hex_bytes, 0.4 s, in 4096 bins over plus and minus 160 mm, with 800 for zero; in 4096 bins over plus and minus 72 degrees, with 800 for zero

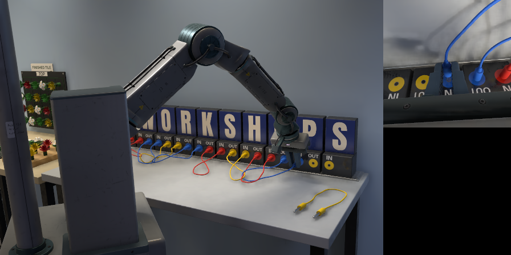R 320 443 1288, 26 88 40, -84 0 55, 13. Base. Camera 1371, -1 23 97, 100 5 0

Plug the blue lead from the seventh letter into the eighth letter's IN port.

74B80085B800800800FEF800800800
